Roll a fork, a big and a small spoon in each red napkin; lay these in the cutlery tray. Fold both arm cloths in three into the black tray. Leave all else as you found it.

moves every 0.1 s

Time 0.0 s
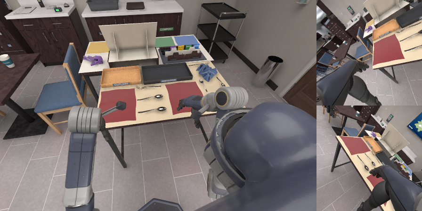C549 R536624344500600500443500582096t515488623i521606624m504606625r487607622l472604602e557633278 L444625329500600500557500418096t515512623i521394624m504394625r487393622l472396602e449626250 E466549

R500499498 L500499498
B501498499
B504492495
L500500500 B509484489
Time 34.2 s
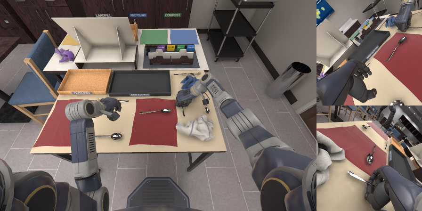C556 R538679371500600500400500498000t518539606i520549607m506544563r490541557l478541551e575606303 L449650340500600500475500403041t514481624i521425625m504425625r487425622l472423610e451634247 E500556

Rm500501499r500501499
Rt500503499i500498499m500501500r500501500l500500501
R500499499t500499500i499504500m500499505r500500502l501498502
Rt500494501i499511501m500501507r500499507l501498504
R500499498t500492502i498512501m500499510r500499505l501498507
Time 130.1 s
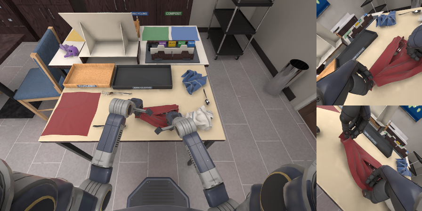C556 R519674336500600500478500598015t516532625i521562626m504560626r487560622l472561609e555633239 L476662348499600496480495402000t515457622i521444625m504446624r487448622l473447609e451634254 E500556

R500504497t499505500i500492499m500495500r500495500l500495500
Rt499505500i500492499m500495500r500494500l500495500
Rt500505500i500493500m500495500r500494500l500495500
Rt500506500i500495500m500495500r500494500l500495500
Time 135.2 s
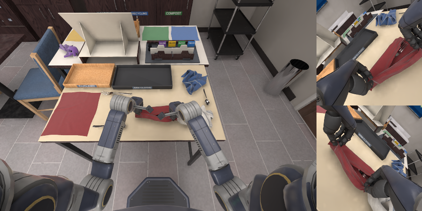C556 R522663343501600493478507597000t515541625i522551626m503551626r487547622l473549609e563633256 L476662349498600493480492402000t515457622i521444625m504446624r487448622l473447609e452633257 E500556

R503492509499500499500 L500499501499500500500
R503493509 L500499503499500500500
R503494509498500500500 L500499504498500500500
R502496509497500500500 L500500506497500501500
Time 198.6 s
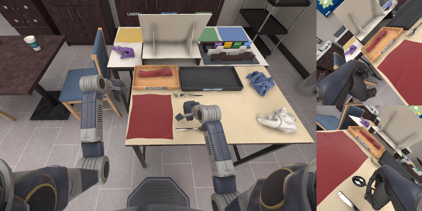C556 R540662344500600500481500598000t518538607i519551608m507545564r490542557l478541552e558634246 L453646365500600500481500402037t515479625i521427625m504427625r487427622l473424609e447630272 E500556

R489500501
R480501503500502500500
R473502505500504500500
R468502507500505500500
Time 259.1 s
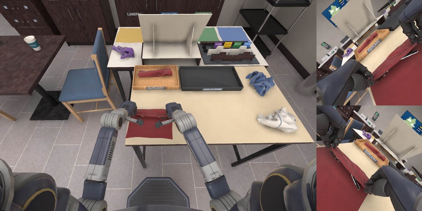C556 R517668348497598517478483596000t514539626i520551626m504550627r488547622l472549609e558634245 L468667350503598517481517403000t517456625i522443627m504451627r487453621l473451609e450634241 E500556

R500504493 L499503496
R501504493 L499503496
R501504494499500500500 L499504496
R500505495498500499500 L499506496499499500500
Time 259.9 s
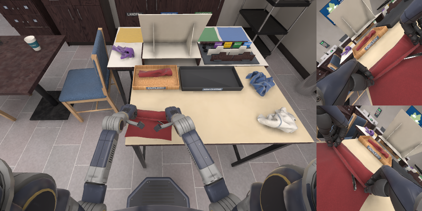C556 R517673345498599512478488597000t514539626i520551626m504550627r488547622l472549609e557634242 L468672348502599515482515403000t517456625i522443627m504452627r487453621l473451609e450633239 E500556

R500505499498500500500 L499506497498500500500
R500503502498500499500 L499505499
R500501504 L499502500499500501500
R500500506499500500500 L499501500499500501500
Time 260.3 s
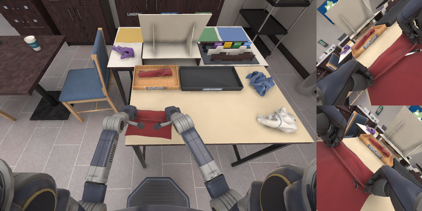C556 R517674346499600510478490597000t514539626i520551626m504550627r488547622l472549609e558634245 L468673347502599513482513403000t517456625i522443627m504452627r487453621l473451609e450633239 E500556

R501500506498500500500 L500500500498500500500
R501501506 L500500500
R500500505 L499500501
R500500504499500500500 L499501500499500501500
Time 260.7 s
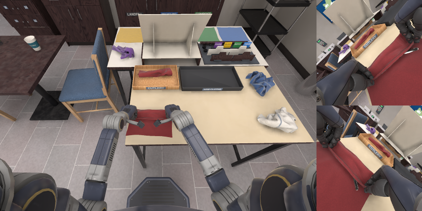C556 R517674348499600508478492597000t514539626i520551626m504550627r488547622l472549609e560634250 L468673348502599511482511402000t517456625i522443627m504452627r487453621l473451609e450633240 E500556

hold
R500501501
hold
hold
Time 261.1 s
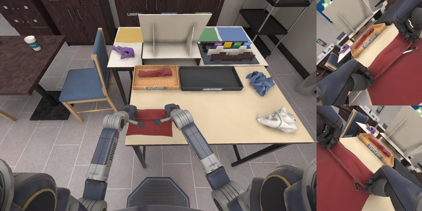C556 R517674349499600507478493597000t514539626i520551626m504550627r488547622l472549609e561634252 L468673348501599511481511402000t517456625i522443627m504451627r487453621l473451609e450634241 E500556

hold
hold
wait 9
R501500498t502519494i500490497m500495497r500502500l500501500 L500499499t499485495i499510496m501504497r500498501l499499500
R501499497t501513496i500494498m500497498l500502500 L500499498t499493497i499508498m500500498r500496500l499497500
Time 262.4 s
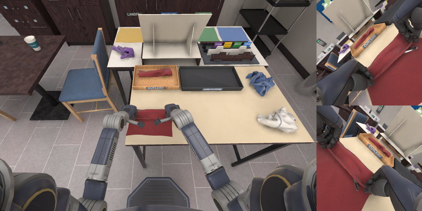C556 R517673349499600507478493597000t514539626i521552626m504550627r488547621l472549609e561634251 L468673348501599511481511402000t517456625i522443627m504451627r487453621l473451609e450633241 E500556

R501499496t501498498i500506500m500508499r500508500l499512501 L500498496t498509499i499497499m500489499r500487500l499487500
R500498496t500500499i500502500m500501499r500504500l500507500 L500497496t498505499i499502499m500497499r500496500l500494500
R500496496t500493498i500510500m500509499r500510500l501507500 L500496496t498511499i499496499m501489500r500491500l501492500
R499494496t500486499i500514499m500513499r500516500l501512499 L500495497t499514500i500489500m500487500r501491500l500490500
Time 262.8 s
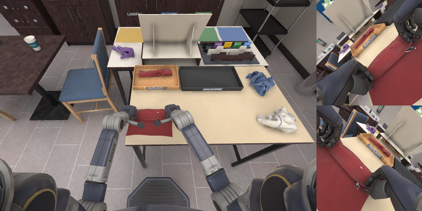C556 R517673348499600507478493597002t515538625i521557626m504555626r488554621l472558610e560634250 L468673346501599510481510402004t515463624i521443626m504444625r487444622l472441610e450633239 E500556

R500493497i500512499r500514500 L500494497l500491500
R500494497t500492500i500506499m500508500 L500493497t500507500r500492500l500492500
R500496498l500503500 Li500498500
hold
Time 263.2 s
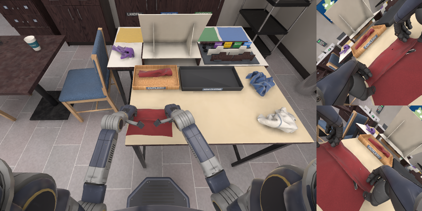C556 R517671347499600507478493597027t515526624i521568625m504568625r488568621l472569609e560634249 L468670345501599510481510402027t515474624i521432626m504432625r487433621l472430610e450633239 E500556

Rl500501500
hold
R500499499 L501499499
R500498498 L501498498
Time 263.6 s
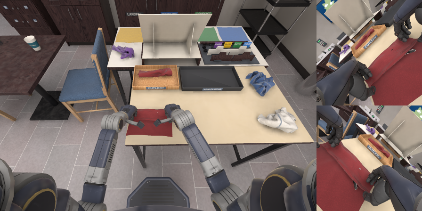C556 R517671347499600507478493597027t515526624i521568625m504568625r488568621l472570609e560634249 L468670345501599510482510402027t515474624i521432626m504432625r487432621l472430610e450633239 E500556

R500497498499500500500 L500496498499500500500
R500494497 L500494497498500500500
R501491496499500499500 L499492496497500500500
R501490494498500499500 L499490495497500500500
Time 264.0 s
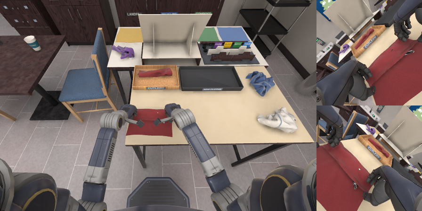C556 R517668345500600505478495597027t515526624i521568625m504568625r488568621l472570609e560634249 L468668344501600507481507402027t515474624i521432626m504432625r487432621l472430610e450633239 E500556

R501490493t500499500i500501500m500501500r500501500l500501500 L499489494497500500500t500501500i500499500m500499500r500499500l500499500
R500491491498499500500 L500491491497500500500
R500492489t500497500i500503500m500503500r500503500l500503500 L500492490497500500500t500503500i500497500m500497500r500497500l500497500
R501493488498500500500m500502500 L500494488497500500500
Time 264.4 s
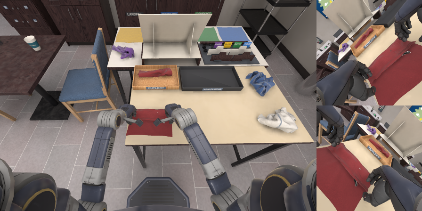C556 R517664342499600503477497597031t515524624i521570625m504570625r488570621l472572609e560634248 L468664340501600503482503402031t515476624i521430626m504430625r487430621l472428610e450633240 E500556

R501494487t500497500i500503500m500503500r500503500l500503500 L500494487t500503500i500497500m500497500r500497500l500497500
R500495487498500499500 L500495487499500501500
R500495488t500498500i500502500m500502500r500502500l500502500 L500496489498500501500t500502500i500498500m500498500r500498500l500498500
R500497490499500500500 L500497492
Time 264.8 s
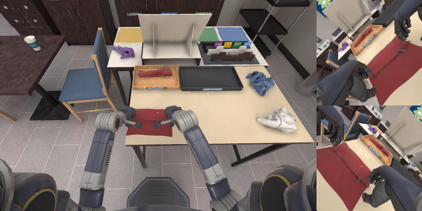C556 R517662337500600501477499597036t515521624i521573625m504573625r488573622l472575609e558634245 L467662336500600500482500402036t515479624i521427626m504427625r487427621l472425610e450633237 E500556

R500498494 L501498494
R500499497
L500499499
hold
hold
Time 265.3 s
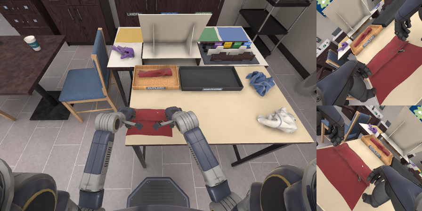C556 R517662336500600500477500597037t515521624i521573625m504573625r488574622l472575609e558634244 L467662335500600500482500402037t515479624i521427626m504427626r487426621l472425610e450633236 E500556

R500501498 L500501498
R499503496 L501503497
R498506494499500500500 L501506496
R497509492 L501509495
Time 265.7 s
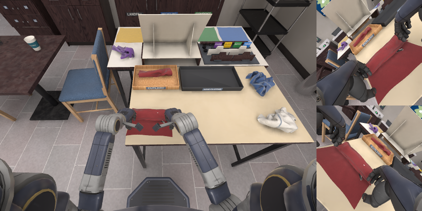C556 R517664334500600499477501597037t515521624i521573625m504573625r488574622l472575609e557634242 L468664334500600500482500402037t515479624i521427626m504427626r487426621l472425610e450633235 E500556

R496510491 L501511495499501500500
R495511490 L501511495
R496511492499500499500 L500511495
R497510494 L500510496
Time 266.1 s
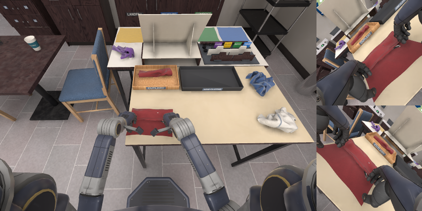C556 R515669331501600498477502597037t515521624i521573625m504573625r488574622l472575609e555633238 L468669332500600499481499402037t515479624i521427626m504427626r487426621l472425610e450632232 E500556

R499509496500500500500 L500509498
R500509498 L501509499
R500509499 L501508499
R500507499e496499497 L500507499
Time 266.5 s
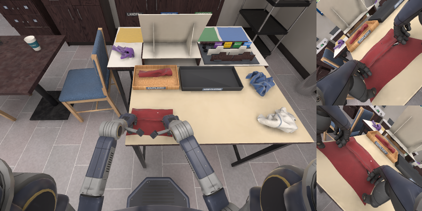C556 R515673330501600498477502597037t515521624i521573625m504573625r488574622l472575609e555633236 L468673332500600499481499402037t515479624i521427626m504427626r487426621l472425610e450632231 E500556

R500505499 L500505499
R500503499 L500503499
hold
L500500499
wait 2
R500500499 L500500499
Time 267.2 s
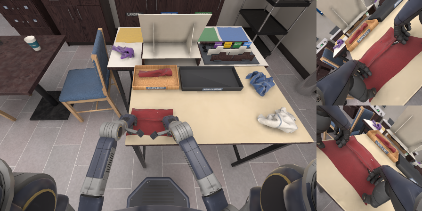C556 R515674330501600498477502597037t515521624i521573625m504573625r488574622l472575609e554633235 L468674332500600499481499402037t515479624i521427626m504427626r487426621l472425610e450632231 E500556

R500502499 L500502499
R500503499 L500504499
R500503499 L500505499
Ri500500501
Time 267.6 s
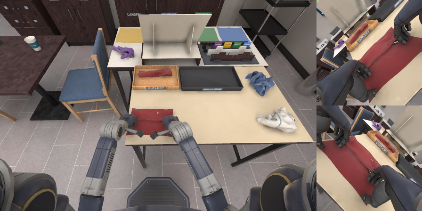C556 R515674331500600499477501597037t515521624i521573625m504573625r488574622l472575609e554633236 L468675333501600500481500402037t515479624i521428625m504427625r487426621l472425610e450632231 E500556

R500504499
hold
Li500498500
Ri500501500 Lm501499500
Rt501500500
Ri500502500 Lt501500501
Rt501505500i500496500m500496500r500495500l500495500 Lt501496500i500503500m500504500r500505500l500504500
Li500504500
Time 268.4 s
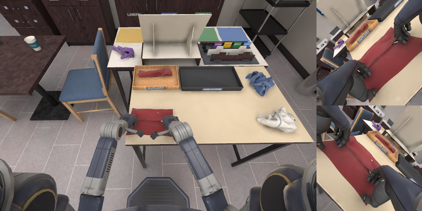C556 R515674331500600499477501597037t515521624i521572625m504573625r488573622l472575609e554633236 L468674333501600500481500402037t515479624i521427625m505427625r487427621l472425610e450632232 E500556

Rt500504500m500496500r500495500l501495500 Lt500495500m499504500r500505500l500504500
Rt500504500i500495500m500496500r500495500l501495500 Li500504500m499504500r500505500l500505500
R500503498i500495500m500496500r500495500l500495500 Lt500496500i500504500m500504500r500505500l500505500
Rt500504500i500495500m500496500r500495500l500495500 Lt500495500m500504500r500505500l500506500
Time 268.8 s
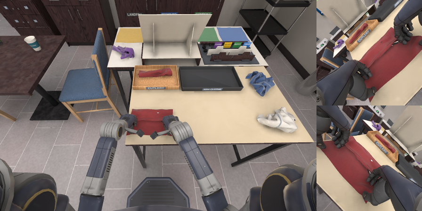C556 R514674331500600499477501597026t515527624i521569626m504567625r488565622l473567609e554633236 L468674333501600499481500402028t515476624i521433625m504433625r487435622l472432610e450632232 E500556

R500504498t500504500i500494500m500496500r500495500l500495500 Li500504500m500504500r500505500l500506500
Rt500504500i500494500m500496500r500495500l500495500 Lt500495500m500504500r500505500l500507500
Rt500504500i500493499m500496500r500495500l500495500 L500504498t500495500i500504500m500505500r500505500l500507500
Rt500504500i500492499m500496500r500495500l500495500 Lt501494500i500504500m500505500r500505500l501507500
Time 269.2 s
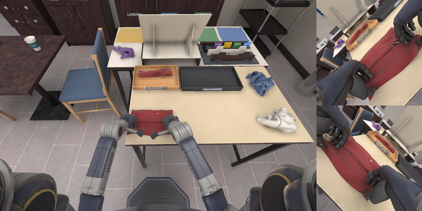C556 R514674331500600500477500597017t515532624i521564626m504562625r488559622l472561609e554633236 L468674332500600499481499402020t514472625i521437625m504438625r487441622l472440610e450632232 E500556

Rt500504500m500496500r500495500l500495500 L500504499t501494500i500504500m500505500r500505500l501507499
Rt500504500i500495500m500496500r500495500l500495500 Lt501494500i500504500m500505500r500505500l500507499
Rt500504500i500495500m500496500r500495500l500495500 Lt500494500i500504500m500505500r500505500l500506500
Rt500504500i500495500m500495500r500495500l500495500 Lt500493499i500504500m500505500r500505500
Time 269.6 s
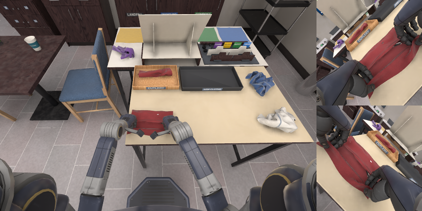C556 R514674331500600499477501597006t515536624i521558626m504556625r488553622l472554609e554633236 L468674332500600499481499402009t515467625i521442625m504445625r487447622l472449609e450632232 E500556

Rt500505500i500495500m500495500r500495500l501495500 Lt500493499i500505500m500505500r500505500
Rt500505500i500494500m500495500r500496500 Lt500493500i500505500m500505500r500504500
Rt500505500i500494500m500495500 Li500505500m500505500
R501505498t500506500i500493499m500495500 L499505498t500495500i500505500m500504500
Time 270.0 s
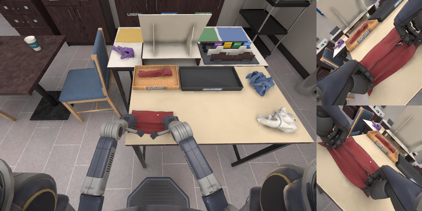C556 R514674331500600499477501597000t516540625i522553626m504551626r488548622l473549609e554633236 L468674333501600500481500402000t515461625i521447626m504450626r487453622l473451610e450632232 E500556

Rm500495500 Lt500498500i500506499
Rt500507498i499493498m500498499 Lt501495498i500503499m500502499
R500504498t500512496i498490497m500497498 Lt501490497i499505498m501503498
Rt500514495i498489496m501496498 Lt501485495i499507497m501504498
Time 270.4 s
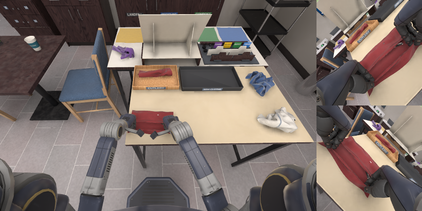C556 R514674331500600499477501597000t516541626i522553626m504550626r488547622l473549609e554633236 L468674333501600500481500402000t515461625i522449626m504451626r487453622l473451610e450632232 E500556

R501504499 L500505497
hold
L500505497499500501500
hold
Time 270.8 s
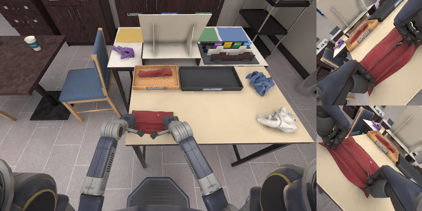C556 R514674331500600499477501597000t515540626i522552626m504549626r488547622l473549609e554633236 L468674333500600500481500402000t515461625i522449626m504451626r487453622l473451610e450632232 E500556

hold
L499506498498500500500
R501504498499500500500
hold
